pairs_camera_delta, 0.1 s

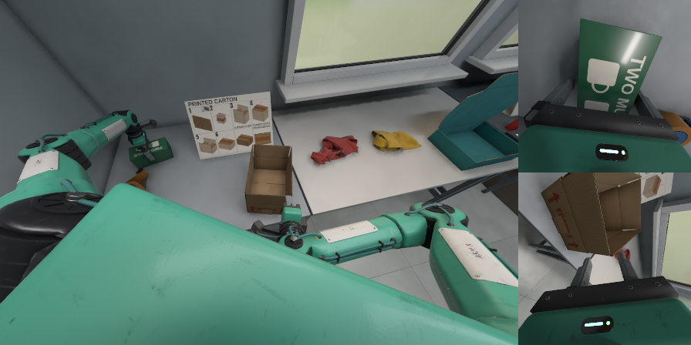R 95 114 580, 8 -35 93, 6 -93 -35, 50. L -584 -118 925, 1 55 84, 44 75 -50, 110. Base. Camera 1564, 0 -55 -83

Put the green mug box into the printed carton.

R: position x=+0 y=+0 z=+0 | L: position x=-1 y=+0 z=-1 rotation rx=+0.0 ry=-0.2 rz=+0.2 | base forward=+0 left=+0 turn_left=+0.0
